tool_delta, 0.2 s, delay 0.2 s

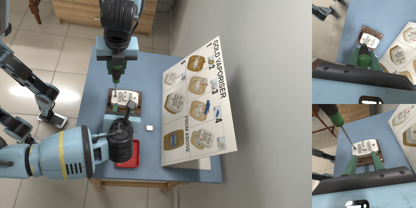R 5 663 332, 1 57 82, 100 1 -2, 42. L -28 539 400, 0 100 0, 99 0 17, 29. Camera 758, 16 87 47, 98 -18 0

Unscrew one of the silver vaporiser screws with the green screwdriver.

R500500500 L499499503500500390472
